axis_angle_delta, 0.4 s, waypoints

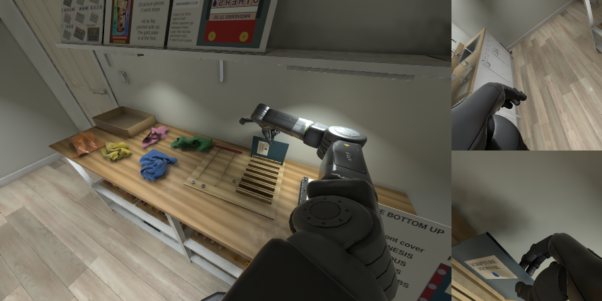R 375 -692 155, -31 -13 -94, 39 -92 0, 14, tips 15 32 124, 24 61 125, 6 61 125, -10 40 66, -21 39 60. L 276 380 344, 0 0 -100, -87 -50 0, 96, tips 15 12 123, 21 -106 124, 4 -106 125, -13 -107 122, -28 -104 102. Base. Head -43 39. Camera 53 -60 623, 57 -53 -62, -68 -73 0

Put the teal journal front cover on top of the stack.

right position: -0.1 0.0 -0.2; rotation: -0.64 -0.71 0.29 0.1; gripper: 1.4; thumb: 0.0 0.0 0.0; index: 0.0 0.0 0.0; middle: 0.0 0.0 0.0; ring: 0.0 0.0 0.0; little: 0.1 0.0 0.0
left position: 0.0 0.0 0.0
base: 0.0 0.0 0.0
head: 0.1 -0.1
